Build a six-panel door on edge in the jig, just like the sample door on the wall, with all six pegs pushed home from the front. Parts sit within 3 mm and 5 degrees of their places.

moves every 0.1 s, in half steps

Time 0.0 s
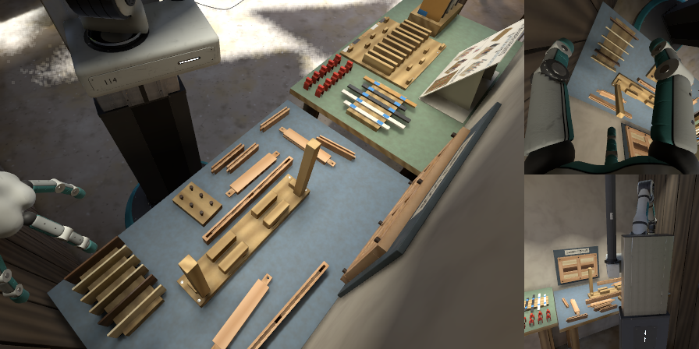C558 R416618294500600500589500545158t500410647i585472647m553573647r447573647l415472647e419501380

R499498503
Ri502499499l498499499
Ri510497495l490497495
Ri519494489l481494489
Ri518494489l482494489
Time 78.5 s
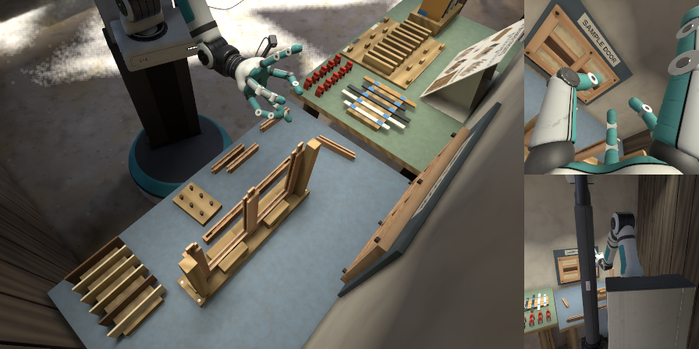C558 R521625384575499434434504425059t500463647i613463629m522530646r478531647l387464629e426555479

R492460506
R495480503
hold
hold
hold
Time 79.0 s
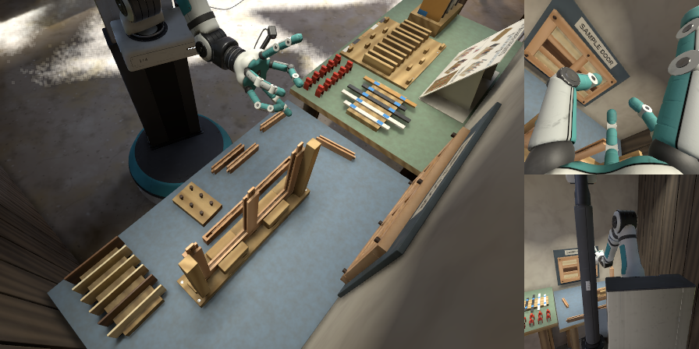C558 R521622385575499434434504425059t500463647i613463629m522530646r478531647l387464629e423553482

B502499500
B507495500
B516490500
B525485500
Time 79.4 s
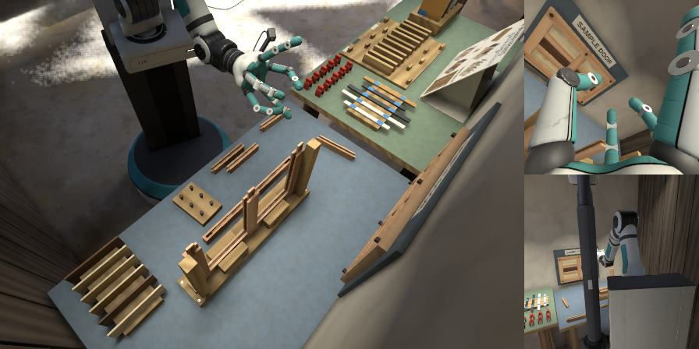C558 R520621382575499434434504425059t500463647i613463629m522530646r478531647l387464629e423553478

B532480500
B538476500
B544473500
B549470500
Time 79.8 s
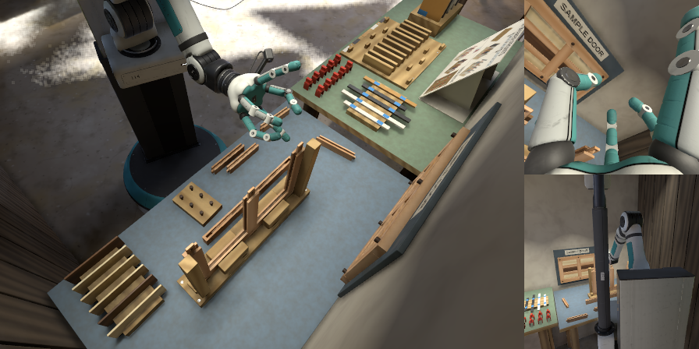C558 R518622363575499434434504425059t500463647i613463629m522530646r478531647l387464629e421553460

B552468501
B554466501
B555466500
B554467500
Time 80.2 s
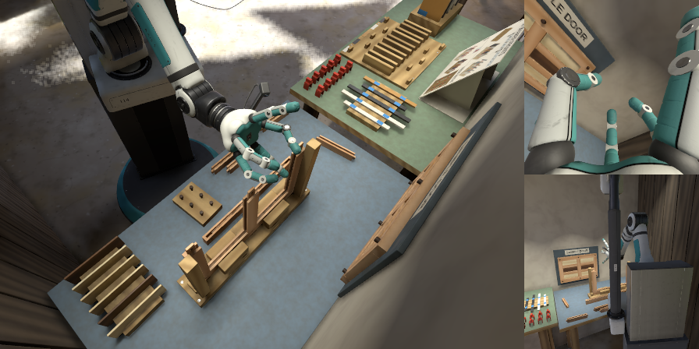C558 R516622336575499434434504425059t500463647i613463629m522530646r478531647l387464629e419554433

B551468500
B547470500
B543474500
B537478500
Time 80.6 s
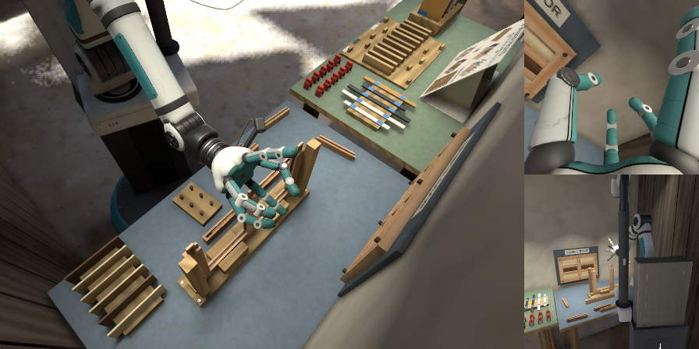C558 R514622312575499434434504425059t500463647i613463629m522530646r478531647l387464629e417553410

B530481500
B522486500
B514491500
hold
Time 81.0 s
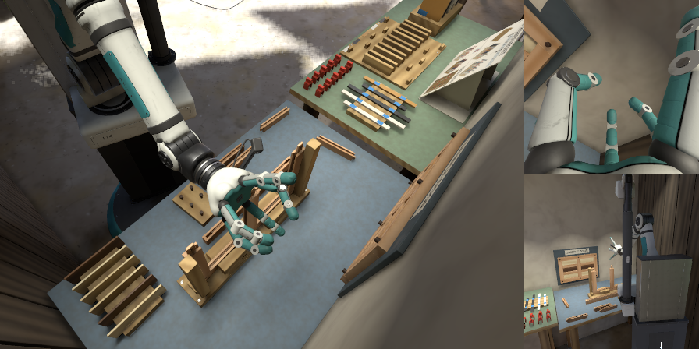C558 R513622300575499434434504425059t500463647i613463629m522530646r478531647l387464629e416553398

hold
hold
R494500492499502506500t500503500m498498500r502496500 B500500500
R487502477496504512500t500507500m496495500r504494500
